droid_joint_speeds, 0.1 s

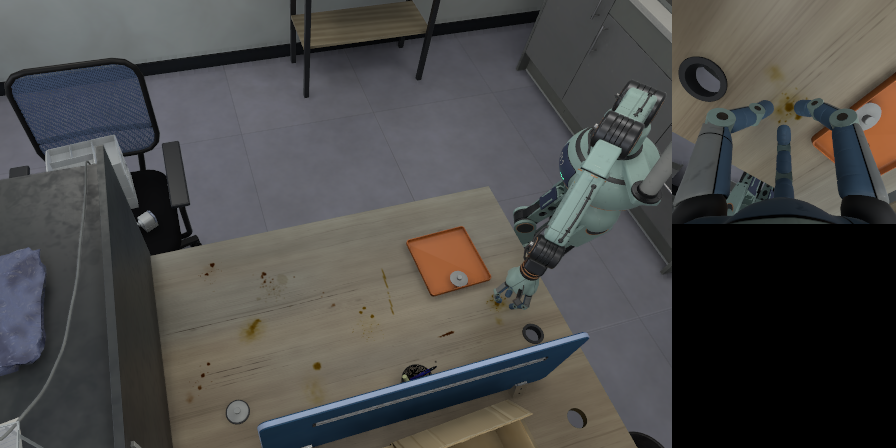R joints -58 61 74 -11 35 117, 341 543 819, 11 9 -99, 63 -78 0, 29, tips 0 -22 147, 19 11 147, -19 11 146. Torso joints 315. Base. Camera 888 1329 2262, 0 -57 -82, -99 -8 6

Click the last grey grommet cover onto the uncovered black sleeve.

[0.23, -0.21, 0.32, -0.04, -0.32, -0.85, 0.80, 0.000, 0.000, 0.000, 0.000, 0.000, 0.000, 0.000, 0.000, 0.000, 0.000, 0.000, 0.000, 0.00]
